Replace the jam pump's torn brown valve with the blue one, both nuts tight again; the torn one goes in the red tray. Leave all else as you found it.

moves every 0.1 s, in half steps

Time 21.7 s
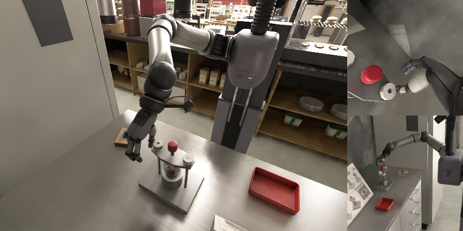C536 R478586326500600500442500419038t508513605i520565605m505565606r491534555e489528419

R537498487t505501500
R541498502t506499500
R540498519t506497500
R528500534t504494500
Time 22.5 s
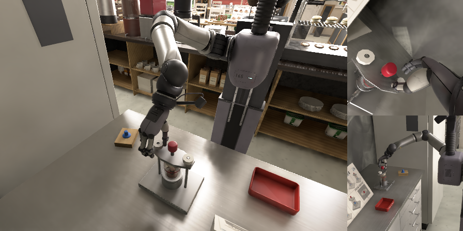C536 R485586330500600500442500419041t521511605i520565605m505565606r491534555e488525423

R461500503t491499500
R462500486t491504500
R479500470t495506500
R496500462t498506500
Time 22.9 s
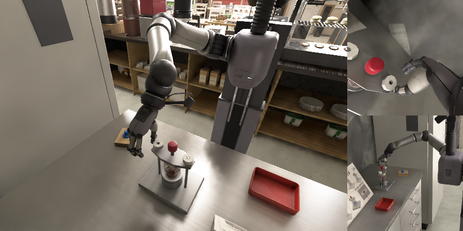C536 R478586330500600500442500419043t510509605i520565605m505565606r491534555e488527422

R515498465t501504500
R527498473t504503500
R537498487t505501500
R541498502t505499500
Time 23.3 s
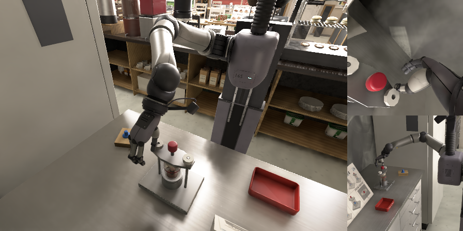C536 R481586324500600500442500419035t511517604i520565605m505565606r491534555e491527417

R536498522t503497500
R524498534t501496500
R508498539t500496500
R494498539t497496500
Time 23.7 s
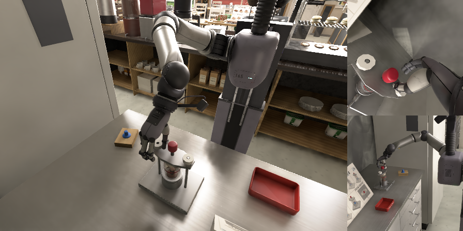C536 R486586328500600500442500419038t517514604i520565605m505565606r491534555e490525421

R497498538
R507496532t495501500
R511496519
R509496509t499502500
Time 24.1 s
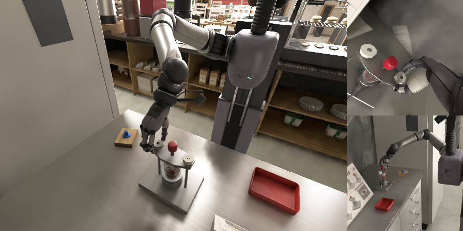C536 R486586334500600500442500419040t512512604i520565605m505565606r491534555e488524426

hold
Rt500504500i500496500m500495500
Rt500505500
Ri500496500m500494500
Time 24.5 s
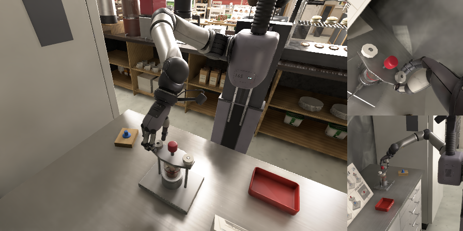C536 R486586334500600500442500419033t512516604i520562605m505561606r491534555e488523426

Rt500504500i500496500m500494500
Rt500504500i500496500m500494500
Rt500504500i500496500m500494500
Rt500504500i500496500m500499499
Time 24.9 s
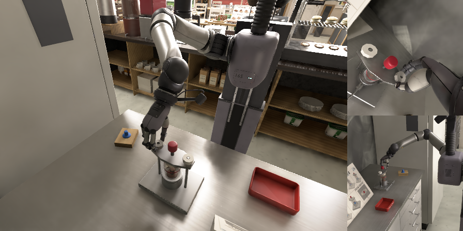C536 R486585334500600500442500419024t512520604i520558605m505556606r491534555e488523426

Rt500499500i501500500m500498499
Rt500505499i500498499m500496498
Rt501510498i499496499m500493498r500500498
R504498502500496500500
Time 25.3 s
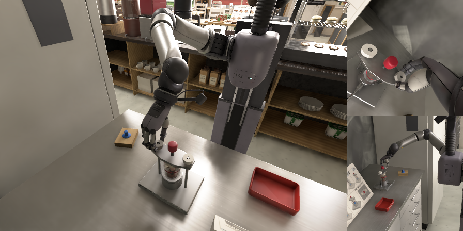C536 R486586334500600500442500419022t512521604i520557605m506555605r491534555e488523426

R504496502500484500500i499495499r500500497
R504494500500470500500m499493498
R504492500500460500500i500495499r500500498
R504492500499458502500r500500498
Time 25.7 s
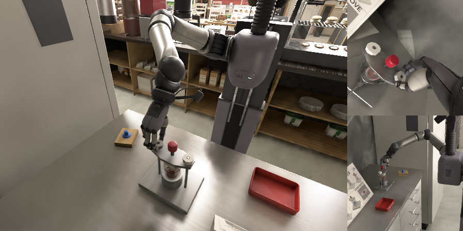C536 R486585334500600500455500411021t512522604i520557605m505555606r491534552e486525428

R504494502499470502500
Rr500500498
hold
Rt501510498r500501498
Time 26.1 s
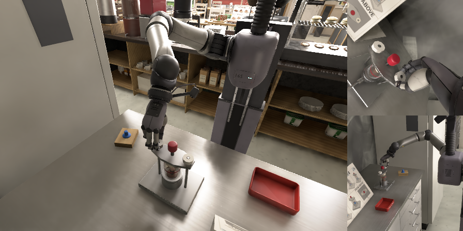C536 R486585334499600500467500406021t512522604i520557605m505554606r491534550e485526429

hold
Rt501510497r500501498
Rt500509498
Ri499495499r500501499
hold
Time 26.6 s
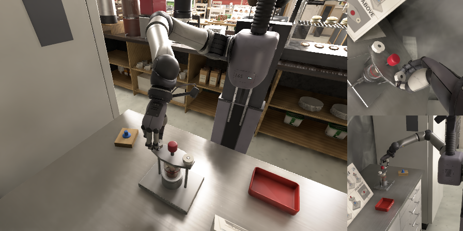C536 R486585334499600500467500406021t512522604i520557605m505554606r491535547e485526429

hold
R504482502501500498500
R506470505
R516474532501506498500
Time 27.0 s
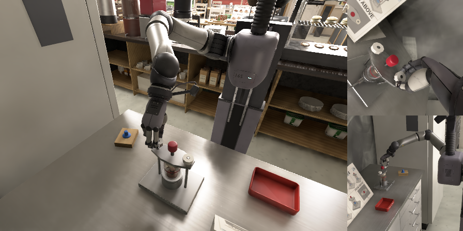C536 R486583334500600500467500406021t512522604i520557605m505554606r491536547e485525430

R523496562500514500500
R518522587500522500500
R506544594500524500500
R484562588500524500500
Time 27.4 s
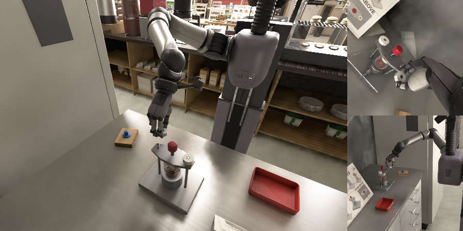C536 R489584345500600500458500409021t512522604i520556605m505554606r491536547e482524440

R468574576500524500500e477540558
R467590559500524500500
R475600548500526500500
R486602533502524501500
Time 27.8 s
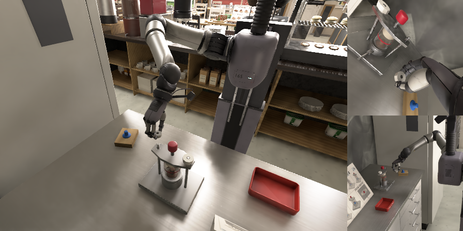C536 R483598358500600500445500417021t512522604i520556605m505554606r491536547e478531448

R495596524502520501500
R499580515502514501500
R502566510
R503550504
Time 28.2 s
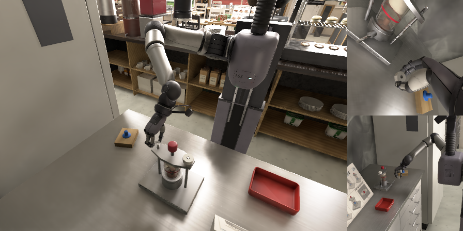C536 R482616362500600501435501424021t512522604i520556605m505554606r491536547e478536444

R502540501
R502524501
R502510501t501507498i500497499m500496498
Rt500502500i500499500m500499500
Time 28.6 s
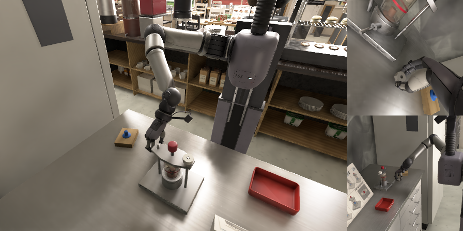C536 R482621363500600501435501424021t512521604i520556605m505554606r491536547e477538442

Rt500499500i500501500m500501500
Rt500498500i500502500m500502500
Rt500497500i500504500m500503500
Rt500496500i500505500m500504500
Rm500507500r500499504
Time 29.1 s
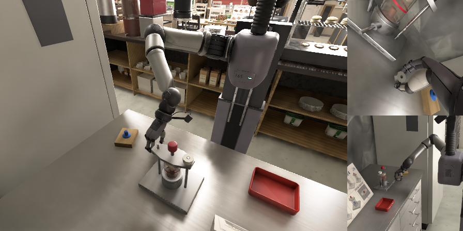C536 R482622363500600501435501424027t512518605i520559605m505557606r491536547e477538442

Rt501498500
Rr500499505
Rr500499504
Rr500499504
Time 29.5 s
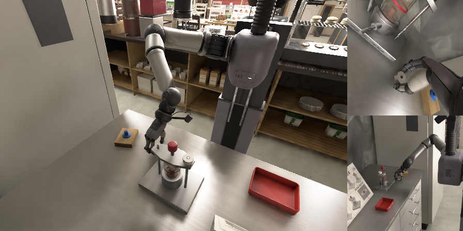C536 R482622363500600501435501424034t512516605i520562605m505563606r492534553e477538442

hold
hold
R501482498498500499500e497498514
R501462498e498492521
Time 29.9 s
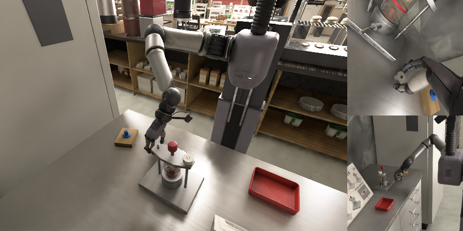C536 R482621363500600500435501424034t512516605i520562605m505563606r492534555e477538443

R502430496e501478525
R505406494e505468522
R509386486499502502500
R512378484t500498500i500502500m501502500
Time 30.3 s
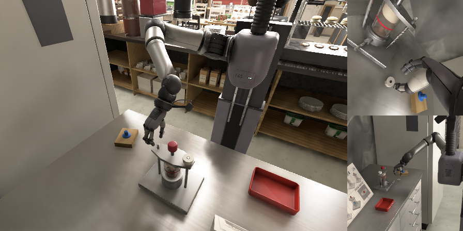C536 R482606361500600499435500424034t512516605i520562605m505563606r492534555e478533447

R514376480500504500500
R517376475
R525384463
R534394448502504501500
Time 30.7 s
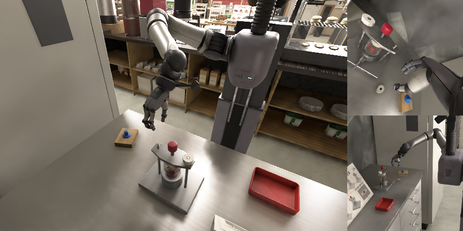C536 R484587358501600499434500425038t512514605i520564605m506565606r492534555e481524447

R548418428
R557442410500504500500e541466411
R565470398e545480398
R566490396500504500500e551492391
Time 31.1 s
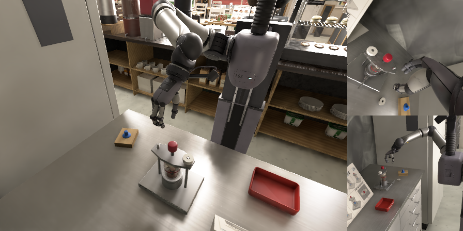C536 R494573342501600500432500427038t512514605i520564605m506565606r492534555e488517432

R565504398
R561510407
R548514428497502501500
R533512450
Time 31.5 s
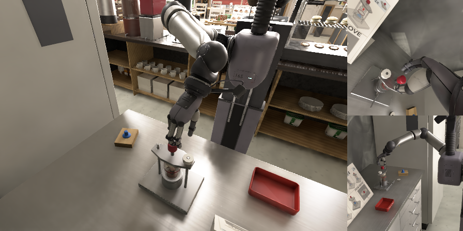C536 R505574325500600501431501428038t512514605i520564605m506565606r492534555e498518415

R519508476
R509502491
hold
hold
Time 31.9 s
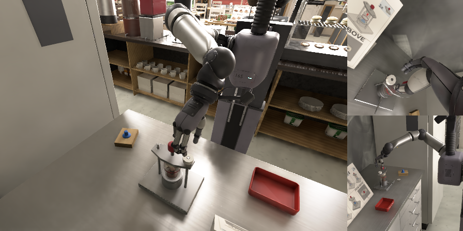C536 R507575322500600499430500428038t512514605i520564605m506565606r492534555e500519411

hold
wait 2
R502514501
R503528499
R503542499
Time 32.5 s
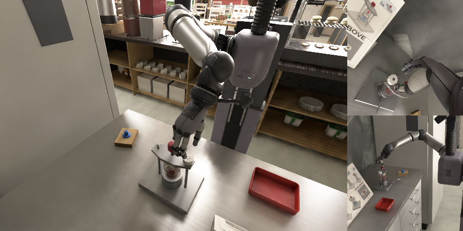C536 R507578322500600499430500428038t512514605i520564605m506565606r492534555e500520411

R503546499502500501500
R503544499
R502536501
R502522501
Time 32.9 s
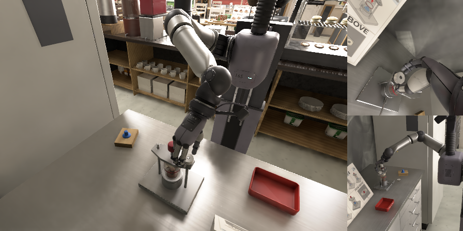C536 R507586322500600500430500428038t512514605i520564605m506565606r492534555e500523409

hold
hold
Rt500505500i500496500m500495500
Rt500506500i500495500m500494500
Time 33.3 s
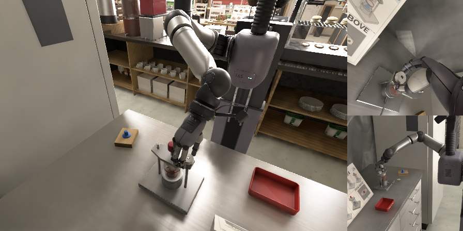C536 R507587322500600500430500428033t512516605i520562605m506563606r492534555e500523409

Rt500506500i500495500m500494500
Rt500505500i500495500m500494500
Rt500502500i500495500m500494500
Rt500499500i500495500m500494500
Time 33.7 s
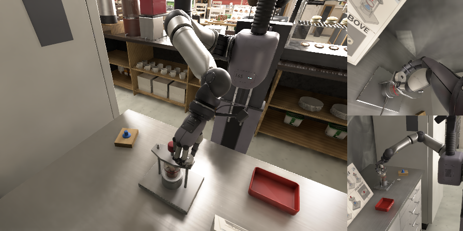C536 R507587322500600500430500428024t512520605i520557606m506556606r492534555e500523409

Rt500502500i500499500m500498499
Rt501512497i499496499m499495497r500500499
Rt502522493i499492497m499491495r500500498
Rt503528490i498488496m499488495
R502498501500496500500t503526491r500500498
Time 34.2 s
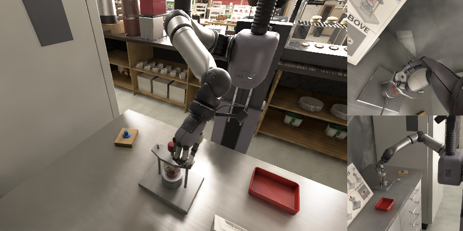C536 R507587322500600500430500428020t513522604i520555605m505555605r492534553e500523409

R502498501500474500500m500487495r500500498
R502498501500452500500t502525491r500500498
R502498501500434500500r500500498
R502498501500430500500
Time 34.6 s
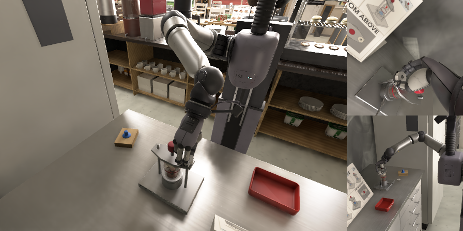C536 R507587322500600500450500414020t513522604i519555605m506555605r492534551e496524412

R502498501500428500500r500500498
R502498501498432499500
R502498501498454499500r500501498
hold
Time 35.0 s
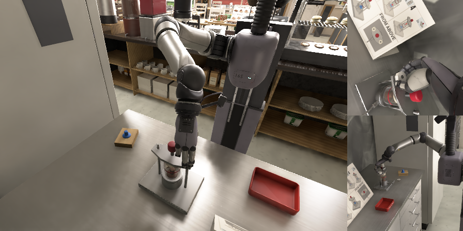C536 R507587322500600500487500401020t514522604i520555605m506555605r492534549e491529417

R502498501499494502500
Rt500525491r500501499
hold
hold
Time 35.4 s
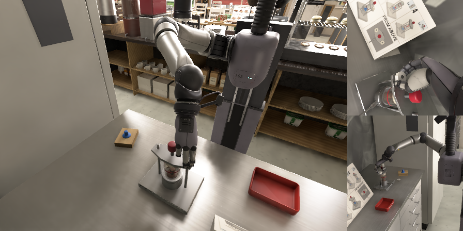C536 R507587322500600500490499401020t513522604i520555605m506555605r491535548e490529417

R502496487t500513497i499494499m499493498
R498494477t501500500i500499500m500499500
R485494471500500500500t500499500i500502500m500502500
R474496472t500501499i500505500m501505500
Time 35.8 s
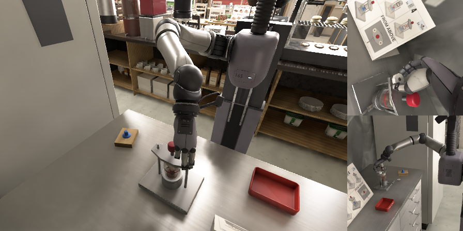C536 R505586319500600500490500401031t515511606i519555605m506555605r491536548e491530415

R473498469500502500500t499504499i500506500m500506500
R481498462t499504499i500508500m500509500r500499502
R498498459500504500500t500505499r500499504
R517498461t501505499r500498505
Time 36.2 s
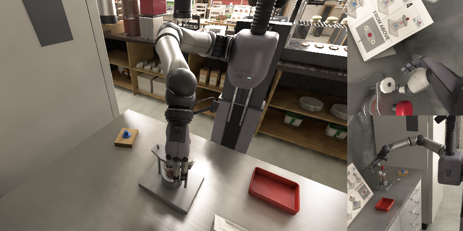C536 R502586313500600500489500401038t512513604i519563605m506564605r492534550e494533410

R531498473t501504499r500499505
R537498487498502499500t502503500r500500504
R537498507498504499500t501500500m499500500
R532498520
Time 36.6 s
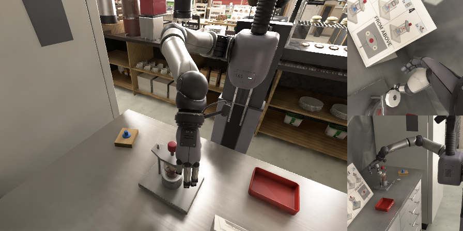C536 R508586311500600500487500401036t513516604i519564605m505565605r492534555e497532407

R520496532500504500500t500498500
R508498539
R490498539t499494501
R475500532500502500500
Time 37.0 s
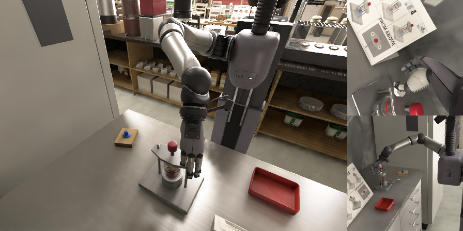C536 R509586317501600500486500401034t518518604i519564605m505565605r492534555e494529411

R463500517t495492501
R454500502501504503500t492493501
R457502484t489497500
R468502469500502500500t489504500
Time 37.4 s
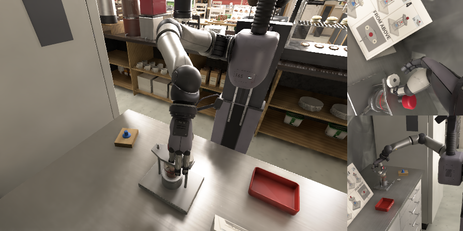C536 R503586318500600500484500401047t514505605i519564605m505565605r492534555e493530413

R492500461500502500500t493508499
R512500461t500506500
R528496474499502502500t503504500
R535498488500504500500t504502500
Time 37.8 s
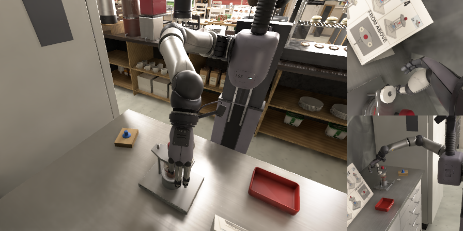C536 R504586310500600500482500402038t509514605i519564605m505565605r492534555e496532408

R536498504t504501500
R535498519t504500500
R525498532500502500500t504498500
R512498539t504495500
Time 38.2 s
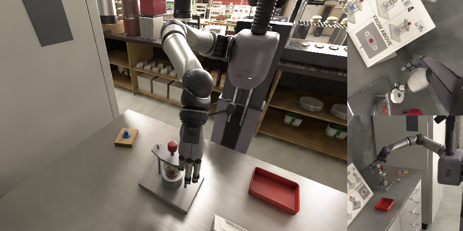C536 R509586313500600500481500402032t514520604i519564605m505565605r492534555e497530408

R492500540500504500500t502493501
R476500535t499491501
R464500520500504500500t496491501
R458502504t493493500
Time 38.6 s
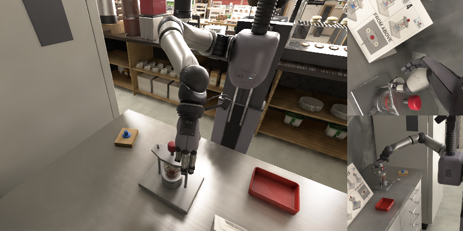C536 R506586318501600500479500402043t521509605i519564605m505565605r492534555e494528413

R460502487t490498500
R469502472499502502500t489504500
R488500461t492509500
R506500461499504502500t496511500
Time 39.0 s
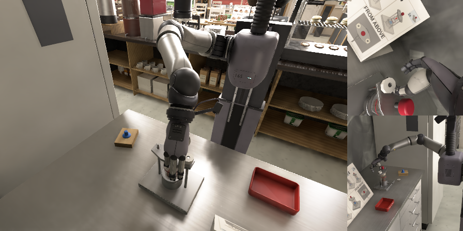C536 R501586313500600500478500403042t508509604i519564605m505565605r492534555e495530411

R525498472t501507500
R534496485t503504500
R537498502500502500500t504501500
R534498517500502500500t504499500
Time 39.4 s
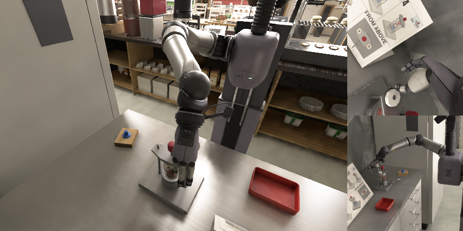C536 R506586311500600500476500403034t510518604i519564605m505565605r492534555e498530407

R525498530500504500500t504498500
R514498540t504495500
R495500542t502493501
R480500537500502500500t499491501
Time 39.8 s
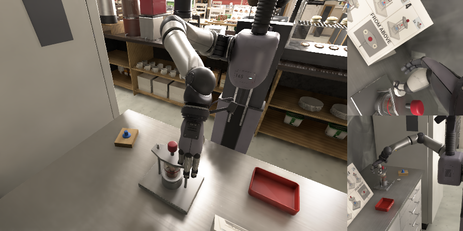C536 R508586316500600500475500403034t518518604i519564605m505565605r492534555e496527411

R478500523t496491501
Rt494493500
Rt492497500
R496500503t492501500
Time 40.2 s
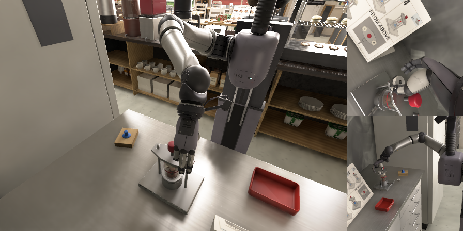C536 R506586318500600500474500403044t516508605i519564605m505565605r492534555e494527413

Rt492503500
Rt494505500
Rt495506499
Rt498507499
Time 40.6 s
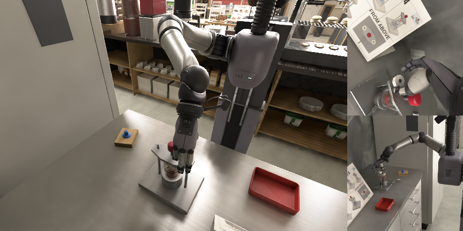C536 R506586319500600500474500403042t509510604i519564605m505565605r492534555e494527413

Rt500507499
R499498497t501507500
R487498496t502508500
R474498490
R469498481t502510499
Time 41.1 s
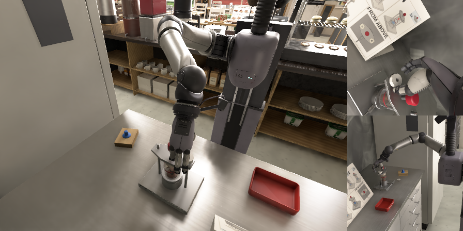C536 R504586319500600500474500403042t510510605i519564605m505565605r492534555e494528413

R475498468t502511499
R494500462
R512500461t503507499
R525498472t501498500
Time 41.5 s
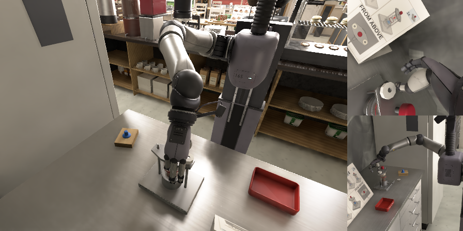C536 R501586312500600500474500403032t512520604i519564605m505565605r492534555e496530409

R534496485t500495501
R538496500t500494501
R535498515
R526498528
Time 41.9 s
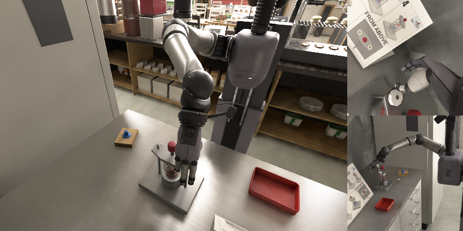C536 R507586311500600500474500403034t512518604i519564605m505565605r492534555e498529407

R514500540t500496500
R495500542t500494500
R478500536t498491501
R464500523t495491501
